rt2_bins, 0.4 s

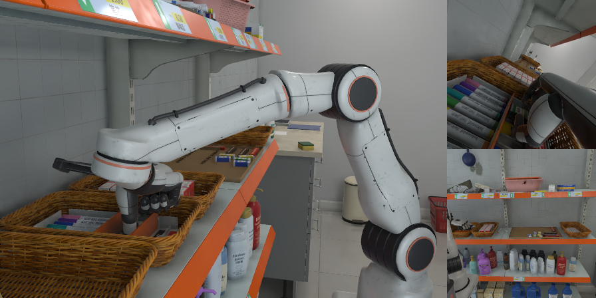R 588 124 26, 17 -33 -93, 3 -94 34, 15, tips 25 41 154, 25 93 157, 9 61 103, -14 58 89, -31 56 81. Base. Camera 223 937 357, 22 -96 -19, -97 -23 1

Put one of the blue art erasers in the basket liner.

0 128 127 133 128 128 128 221 127 126 128 127 130 128 128 128 128 128 128 129 128 128 129 128 128 128
